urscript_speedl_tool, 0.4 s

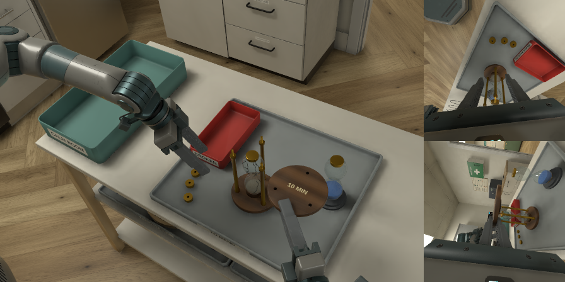R 62 796 482, -18 0 98, -1 100 0, 10. L -121 842 665, 44 90 -3, -9 8 99, 63. Base. Camera 1015, -9 76 65, 99 11 0

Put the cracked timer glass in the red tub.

speedl(in_tool([-0.001, 0.000, 0.001, 0.00, 0.00, 0.00]), a=5) # right
rq_move(255) # right
speedl(in_tool([-0.076, 0.003, -0.005, 0.05, -0.81, 0.30]), a=5) # left
rq_move(121) # left
set_base([0.000, 0.000, 0.000])
